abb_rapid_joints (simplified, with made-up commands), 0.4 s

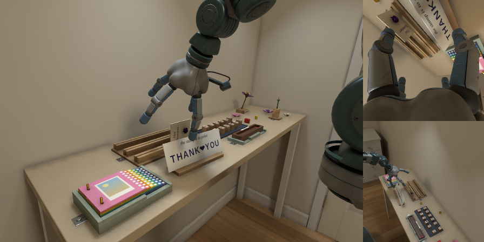R joints -11 21 -3 125 1 28 -90, 630 -46 965, 49 -10 -87, 20 98 -1, 160, tips 0 -94 158, 93 0 157, 0 94 157, -93 0 158. Torso joints 540. Base. Camera 330 420 1106, 48 -83 -29, -86 -51 4
MoveAbsJ [-11.3,21.4,-2.5,125.0,1.2,27.8,-89.6], v10, fine, tool0;
g_MoveTo 160.4;
Set_thumb [0.0,-93.7,157.5];
Set_index [93.2,0.0,157.3];
Set_middle [0.0,93.6,157.3];
Set_ring [-93.3,0.0,157.7];
Set_torso [540.0];
Set_base [0.0,0.0,0.0];

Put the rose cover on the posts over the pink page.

MoveAbsJ [-2.6,20.3,-9.6,135.9,-3.6,9.9,-116.2], v150, fine, tool0;
Set_thumb [0.0,-93.6,157.6];
Set_index [93.3,0.0,157.2];
Set_middle [0.0,93.7,157.2];
Set_ring [-92.6,0.0,157.6];
